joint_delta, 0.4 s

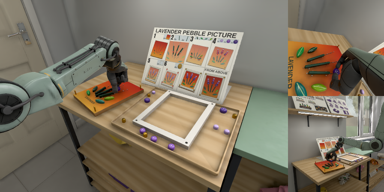R joints 6 8 91 16 -65 -28, 623 17 38, 0 0 -100, 94 34 0, 10, tips 22 35 129, 24 75 131, 8 53 81, -13 50 72. Torso joints 716. Base. Camera 50 -395 416, 77 37 -52, 40 -91 -6

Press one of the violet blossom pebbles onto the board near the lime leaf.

R500499480503520493496t500502499i501497499m500500500r500500500 B500500500
